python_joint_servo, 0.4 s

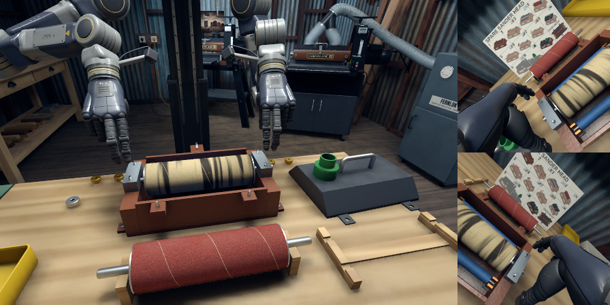R joints 60 65 -98 122 34 -75 57, 434 -155 159, -1 0 -100, 99 13 -1, 96, tips 15 -9 124, 24 102 125, 6 102 125, -10 40 66, -22 39 60. L joints 43 15 -51 122 10 -95 8, 432 168 159, -1 0 -100, -99 13 1, 96, tips 15 8 124, 24 -103 125, 7 -102 125, -10 -40 66, -22 -39 60. Torso joints 678. Base. Camera 931 -14 397, -86 16 -48, 18 98 0
right.servo_j([1.046, 1.135, -1.712, 2.129, 0.598, -1.317, 0.997])
right.gripper.move(0.096)
right.move_thumb(0.015, -0.009, 0.124)
right.move_index(0.024, 0.102, 0.125)
right.move_middle(0.006, 0.102, 0.125)
right.move_ring(-0.010, 0.040, 0.066)
right.move_little(-0.022, 0.039, 0.060)
left.servo_j([0.743, 0.269, -0.884, 2.137, 0.169, -1.660, 0.131])
left.gripper.move(0.096)
left.move_thumb(0.015, 0.008, 0.124)
left.move_index(0.024, -0.103, 0.125)
left.move_middle(0.007, -0.102, 0.125)
left.move_ring(-0.010, -0.040, 0.066)
left.move_little(-0.022, -0.039, 0.060)
torso.move(0.678)
base.move(0.000, 0.000, 0.000)

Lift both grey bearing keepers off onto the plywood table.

right.servo_j([0.934, 1.068, -1.717, 2.041, 0.480, -1.385, 1.129])
right.gripper.move(0.095)
right.move_little(-0.021, 0.039, 0.060)
left.servo_j([0.662, 0.258, -0.911, 2.056, 0.023, -1.589, 0.304])
left.move_index(0.024, -0.102, 0.125)
left.move_middle(0.006, -0.102, 0.125)
left.move_little(-0.021, -0.039, 0.059)
